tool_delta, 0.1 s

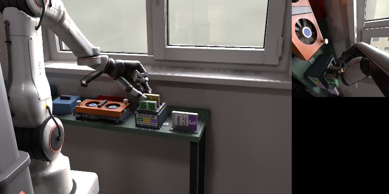R -22 427 1157, 67 71 -21, 31 -2 95, 10, tips 22 52 175, 33 83 177, 9 83 177, -15 61 79, -31 59 72. Base. Camera 546, -1 35 94, 100 4 0

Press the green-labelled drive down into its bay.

R498502498500500500501t500499500i500501500m500501500r500500500l501500500 B500500500
